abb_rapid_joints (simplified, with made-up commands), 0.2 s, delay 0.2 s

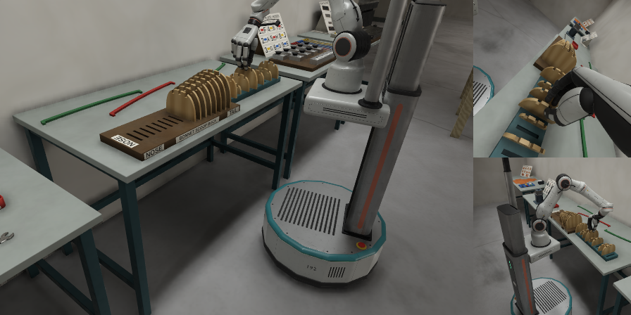R joints 29 27 101 -118 -81 78, 546 -130 939, 0 0 -100, 23 97 0, 14, tips 21 49 177, 34 84 178, 9 84 178, -14 57 94, -30 55 85. Torso joints 537. Base. Camera 26 1444 1381, 28 -81 -51, -93 -36 6
MoveAbsJ [29.1,27.3,100.9,-118.5,-81.1,77.5], v10, fine, tool0;
g_MoveTo 13.7;
Set_thumb [20.9,49.2,176.6];
Set_index [33.7,84.1,178.2];
Set_middle [9.1,84.4,177.6];
Set_ring [-14.1,57.5,93.9];
Set_little [-29.9,55.4,84.8];
Set_torso [537.0];
Set_base [0.0,0.0,0.0];

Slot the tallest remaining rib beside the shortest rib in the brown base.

MoveAbsJ [29.1,27.6,101.3,-118.5,-80.1,76.6], v10, fine, tool0;
g_MoveTo 0.4;
Set_thumb [21.0,55.9,176.6];
Set_index [33.7,75.1,178.2];
Set_middle [9.1,77.8,177.6];
Set_ring [-14.2,57.5,94.2];
Set_little [-29.5,55.4,84.7];
Set_base [-0.1,0.0,0.0];
